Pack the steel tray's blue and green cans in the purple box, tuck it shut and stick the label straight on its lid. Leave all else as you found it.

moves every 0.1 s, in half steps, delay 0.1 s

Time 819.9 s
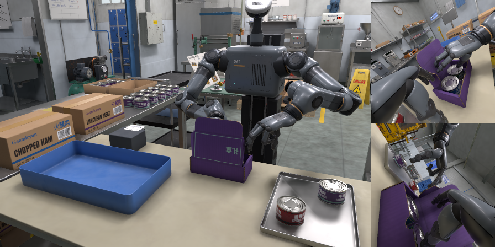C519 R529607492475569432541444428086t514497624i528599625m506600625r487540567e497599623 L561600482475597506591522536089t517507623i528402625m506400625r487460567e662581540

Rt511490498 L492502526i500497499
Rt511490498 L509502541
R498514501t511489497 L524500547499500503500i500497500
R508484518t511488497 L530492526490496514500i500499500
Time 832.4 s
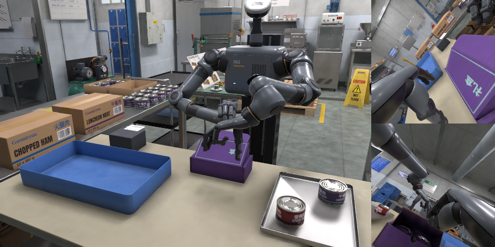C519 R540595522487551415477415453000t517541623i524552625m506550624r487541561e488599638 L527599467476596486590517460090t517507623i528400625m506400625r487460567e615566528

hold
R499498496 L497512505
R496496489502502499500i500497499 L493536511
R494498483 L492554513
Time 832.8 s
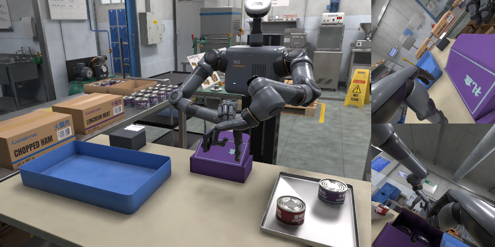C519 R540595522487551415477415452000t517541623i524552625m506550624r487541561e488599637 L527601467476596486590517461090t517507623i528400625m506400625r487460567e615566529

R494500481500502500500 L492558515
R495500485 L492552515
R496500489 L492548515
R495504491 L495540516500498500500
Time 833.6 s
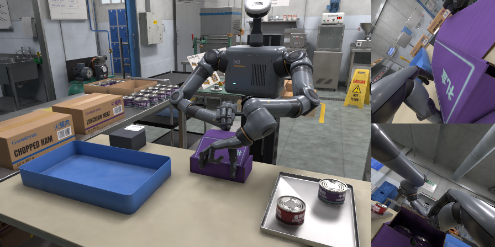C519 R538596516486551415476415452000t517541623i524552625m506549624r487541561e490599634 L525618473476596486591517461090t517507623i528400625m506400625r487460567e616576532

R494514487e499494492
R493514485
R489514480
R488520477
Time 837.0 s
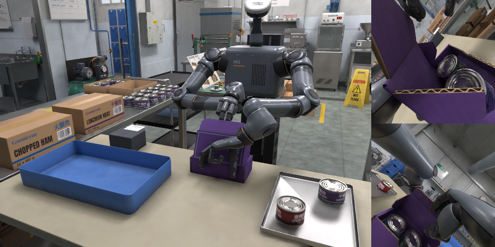C519 R535590506468577445481438424037t516520623i526572625m506574624r487540566e494591615 L525618473476596486591517462090t517506623i529400623m506400625r487460567e617576532

R488526477511500501500i500501500m500502500e506494487 Li500502502
R490528482508500493500 L499502504498500501500i500500501
R488526483513500489500m500499500 Li500500501
R490522482513500489500
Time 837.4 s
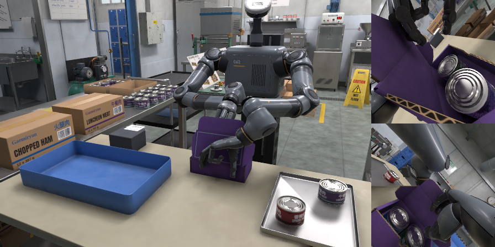C519 R532596500468584456481449416039t516519623i526574624m506577624r487540566e496588610 L524618473476596486590517461090t516506623i528401624m506400625r487460567e616576532

R493520485510500492500m500499500
R494512489507500496500
hold
R497500499501500497500
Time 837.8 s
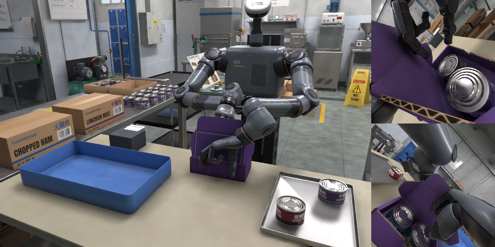C519 R531599498472588462479455413038t516519623i526574624m506574624r487540566e497588609 L524618473476596486590517461090t516506623i528400625m506400625r487460567e616576532

hold
R499500498 L502504499
Lt501500500
R499500504t500497500i500503500m500504500 L500502500
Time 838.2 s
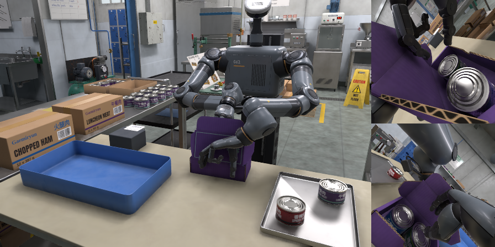C519 R531599497473588462478456413038t516519623i526574624m506574624r487540566e497588609 L524618473476596486590517461090t517506623i528400625m506400625r487460567e616576532

R505500522t500491500i501509500m500511500 L503494489
R510500543t500486500i501514500m500518500 L508482479499498503500
R512498555t500483500i502517500m500524499 L516468473501496510500
R502498556500498500500t500482500i502517500m500526497e476508535 L526462477504492518500
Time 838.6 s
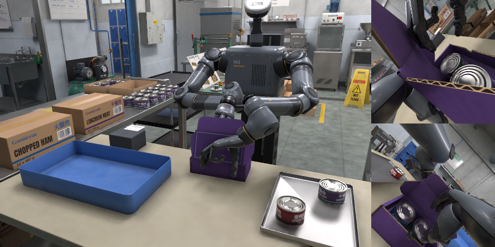C519 R532600503473588462478456413061t516509624i527585625m506588625r487540566e496589612 L525615470475596486591518462090t517506623i528400625m506400625r487460567e615574531

R469492552496484499500i501511500m500513499e446498566 L537458479507488527500t499500500
R433484552489470499500m500501501e421490604 L545454483509484535500
R407480550485462499500m500494502e414474628 L548452486509482539500
R400476542482458497500i500501500 L547452491509484541500
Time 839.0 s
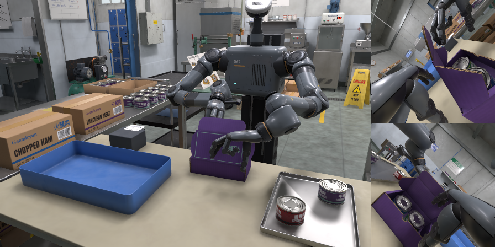C519 R521597515481585451494450414091t516494624i528599625m506603624r487540566e481588633 L535604465453587488587543474090t517506623i528400625m506400625r487460567e629580532

R410476520479458494500 L549456494511484540500
R421478497474458492500m500499500 L550464498511484539500
R431480477469458489500 L549472503511482539500
R438480466466458488500 L549476509511482540500e551550544
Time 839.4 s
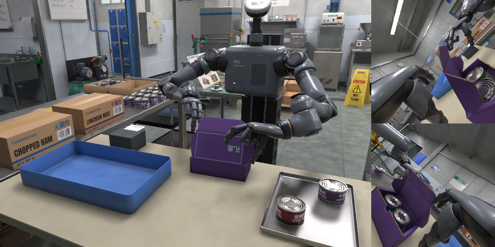C519 R506592516499577436515437424090t516493624i528600625m506600625r487540566e473582648 L543596465434574486575564486090t516506623i528400625m506400625r487460567e639587537

R442480458466460486500 L546480516511484540500e544552551
R448482456466462486500 L544482519511484540500
R473488456468466485500 L540484520511484540500
R499492458470472487500 L533486523510486537500
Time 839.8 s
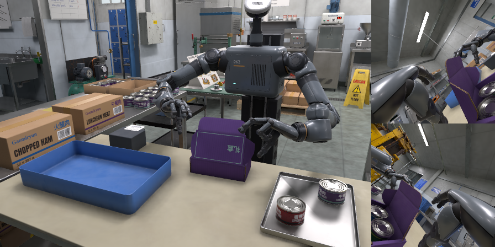C519 R495587507527558423527419448090t516493624i528600625m506600625r487540566e472578645 L552590468417553482554584500090t516506623i528400625m506400625r487460567e648598548

R525500462477480487500 L515490531506490525500
R538506468482486489500 L497494537
R529504480489492493500 L492496526501500504500
R513502489495498497500 L494500513501500502500
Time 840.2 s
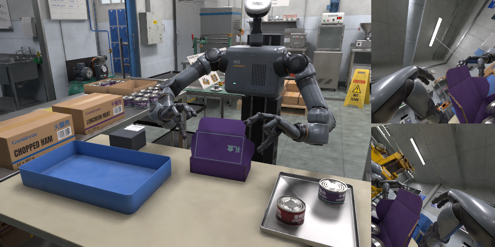C519 R501587499543541420525409467090t516493624i528600625m506600625r487540566e478583631 L555588475411541479541591506090t516506623i528400625m506400625r487460567e651607559

hold
hold
hold
hold
R509504503498494494500 L495502510501504504500
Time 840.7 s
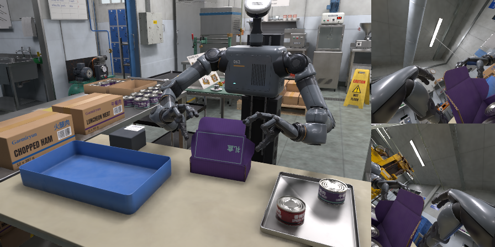C519 R502587498543540419525409467090t516493624i528600625m506600625r487540566e479583631 L554588476411541479541591506090t516506623i528400625m506400625r487460567e651607559

R517508507497488491500 L489504518503508508500
R520510508498488494500 L488506521502508506500
R521510506502492499500 L490506520501506502500
R523508505503494503500 L488506521501506497500
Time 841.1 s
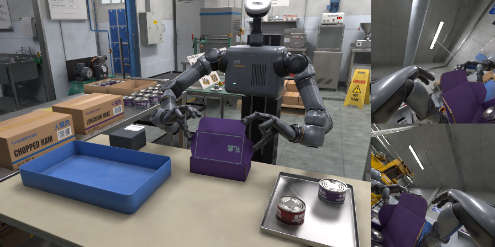C519 R505588500550537422523407470090t516493624i528600625m506600625r487540566e480584629 L552589479409538483538593505090t516506623i528400625m506400625r487460567e649608561

R525506504504494505500t501500500 L488508521500506494500
R524508503504492507500 L485508520497508492500t502500500
R524508503503490508500t503500500 L485508520495508491500
R520506502501490508500 L483508518493510492500
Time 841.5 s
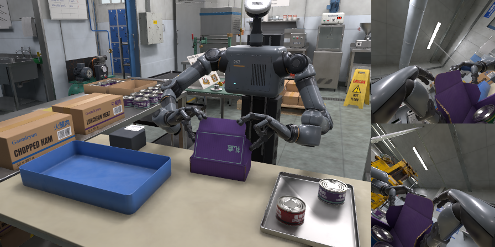C519 R510590501552541425528409469090t515494623i528600625m506600625r487540566e479583629 L550591483410541487541591503089t515506623i528400625m506400625r487460567e649608561

R516506503501490508500t503500500 L483508518494510494500t504501500
R509504501500492506500 L487508513497506497500
R504502501 L492504507497504499500t504502500
Lt504502500
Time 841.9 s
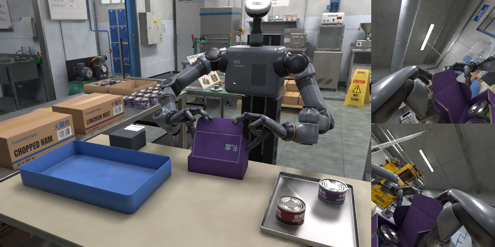C519 R513592501554545429535411471091t517493623i528600625m506600625r487540566e478580627 L548592486411545490546589496089t515506623i528400625m506400625r487460567e649607559

R502500499t501501501
Lt505501500
Rt501502501
L496502501503498501500
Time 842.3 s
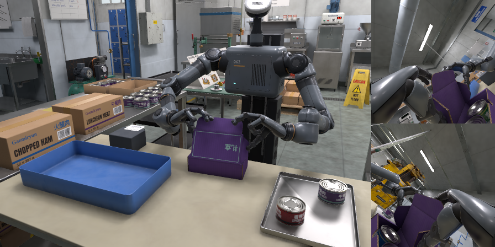C519 R514591501555545429536411471092t517492623i528600625m506600625r487540566e478580627 L547592486412546490546588495090t516507623i528400625m506400625r487460567e649607559

R496498495503506495500t501503501 L495500497504494501500e506498500
R493496492505512490500t500502501 L494496494506490500500
R493494492506514487500 L493492492508488499500
R493492492506514487500 L494490489508486499500
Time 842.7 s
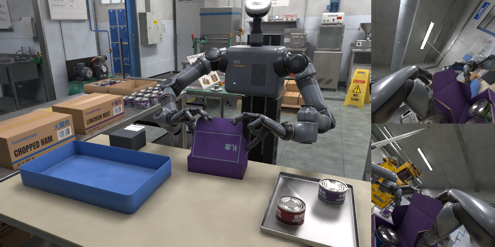C519 R513591500553545428532411468091t518493624i528600625m506600625r487540566e479581628 L547591486412546488547588499091t519508623i528400625m506400625r487460567e651607559

R494492489506514494500t499502501 L494490489508486497500t500499500
R496492487509512497500 L494490489509486495500
R497490486513512500500 L491490492513486494500t499497501
R496492489514512504500t499503501 L487492494512486492500t499497501
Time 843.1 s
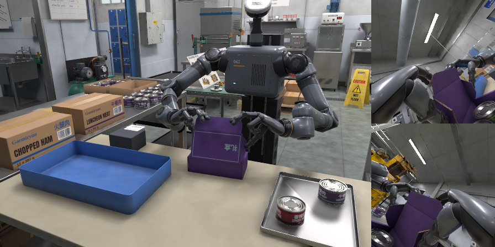C519 R511590498549546426523411460091t517493624i528600625m506600625r487540566e479583629 L545590483415550483549587509091t519508623i528400625m506400625r487460567e653605558

R494492494510508505500 L487494498511488494500t499495501
R491492497508502506500 L486494503509492497500t499495501e518478484
R491494499506500504500t500502500 Lt500495501
L496498501
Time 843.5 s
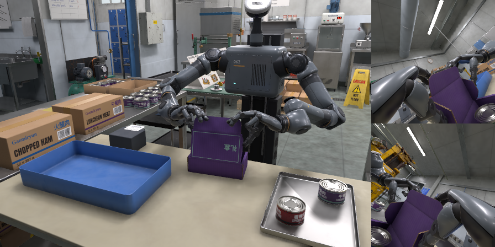C519 R510588496543555428524416450090t516494624i528600625m506600625r487540566e476578629 L542588483419555481552583521089t517506623i528400625m506400625r487460567e659599554

hold
R500500500 L496498501
hold
hold
